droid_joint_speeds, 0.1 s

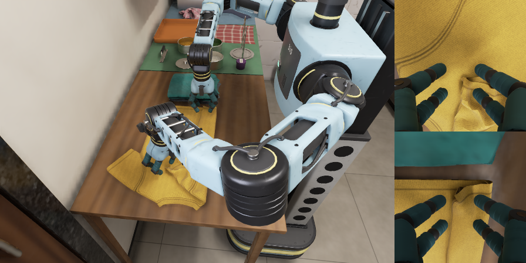R joints 101 32 -113 118 93 -71 -97, 363 -74 44, -5 0 -100, -100 -1 5, 34, tips 18 -25 132, 19 25 131, -19 25 131, -19 -25 131. L joints 102 57 -116 112 86 -63 114, 472 211 46, 16 -10 -98, -53 -85 0, 34, tips 18 25 131, 19 -25 131, -19 -25 131, -19 25 131. Torso joints 641. Base. Camera 301 645 658, 9 -68 -72, -99 -11 -2

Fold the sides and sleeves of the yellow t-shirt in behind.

[0.13, -0.01, 0.12, 0.01, 0.10, -0.15, 0.02, 0.70, 0.000, 0.000, 0.000, 0.000, 0.000, 0.000, 0.000, 0.000, 0.000, 0.000, 0.000, 0.000, 0.09, -0.14, 0.11, -0.14, 0.22, -0.27, -0.07, 0.70, 0.000, 0.000, 0.000, 0.000, 0.000, 0.000, 0.000, 0.000, 0.000, 0.000, 0.000, 0.000, 0.000, 0.000, 0.000, 0.00]
